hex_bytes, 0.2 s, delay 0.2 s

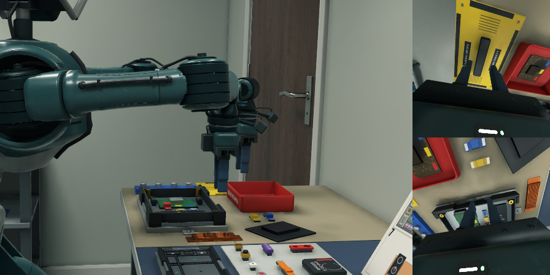R 41 295 1330, 0 100 0, 19 0 -98, 27. L 106 309 1626, -1 100 0, 20 0 -98, 41. Base. Camera 371, 0 14 99, 100 -3 0

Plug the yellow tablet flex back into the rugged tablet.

93783C86C800800800C1D800800800800800800A10800800800
